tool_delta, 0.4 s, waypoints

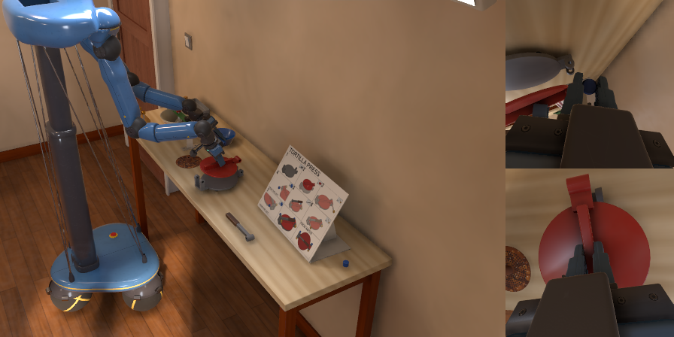R -136 1266 2180, 29 90 33, 58 10 -81, 14. L -139 1249 2344, 69 66 -29, 70 -50 51, 21. Base. Camera 1375, 0 51 86, 100 -1 0

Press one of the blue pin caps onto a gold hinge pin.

R492503515510500504486 L500500498500500500479 B500500500
